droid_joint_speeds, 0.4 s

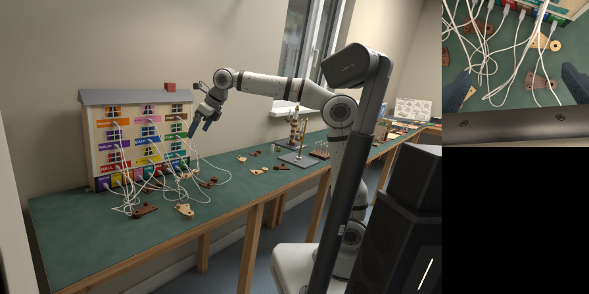R joints -65 11 76 -3 68 5, 309 520 1002, 21 36 -91, 87 -49 1, 110. Torso joints 194. Base. Camera -578 539 1246, 94 -12 -32, -9 -99 9

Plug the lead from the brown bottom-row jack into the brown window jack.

[-0.35, 0.38, -0.67, -0.42, 0.44, 1.03, 0.00, 0.000, 0.000, 0.000, 0.000]
